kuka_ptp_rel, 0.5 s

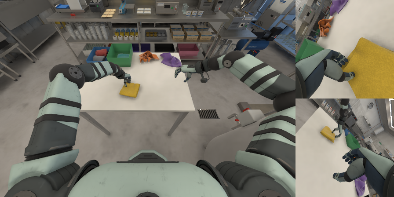R joints 105 53 76 85 42 -26 -102, 579 -209 964, 9 15 -98, 52 84 18, 50, tips 13 8 104, 18 70 105, 3 71 105, -11 71 102. L joints 106 12 29 62 18 -18 -40, 657 158 828, -13 5 -99, -93 35 14, 36, tips 13 -15 104, 18 -63 105, 3 -64 105, -11 -65 102. Torso joints 690. Base. Head 0 56. Camera 127 -1 1411, 56 0 -83, 0 -100 0

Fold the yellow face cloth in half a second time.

R: PTP_REL {A1 -0.04, A2 -0.12, A3 -0.03, A4 -0.20, A5 -0.01, A6 -0.08, A7 -0.04}
L: PTP_REL {A1 -0.76, A2 -0.28, A3 -0.17, A4 -1.11, A5 -0.45, A6 -0.59, A7 -0.48}
L: GRIP(38.1)
L: SET_thumb({thumb_x 0.0, thumb_y 1.2, thumb_z 0.0})
L: SET_index({index_x 0.0, index_y -1.1, index_z 0.6})
L: SET_middle({middle_x 0.0, middle_y -1.2, middle_z 0.3})
